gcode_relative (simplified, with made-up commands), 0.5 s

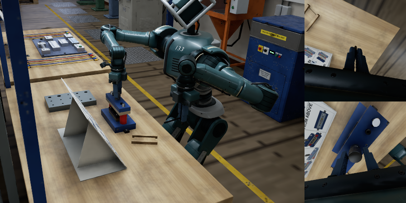R 384 -64 160, 0 -1 -100, -66 -76 0, 38. L 289 400 241, 0 0 -100, -18 98 0, 5. Base. Camera 859 1292 809, -40 -81 -43, -90 43 4

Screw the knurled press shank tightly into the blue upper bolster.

T1 G91 G1 X0.0 Y0.0 Z-0.2 A0.0 B0.1 C59.5 S38.3
T2 G91 G1 X0.0 Y0.0 Z0.0 A0.0 B0.0 C0.0 S0.0
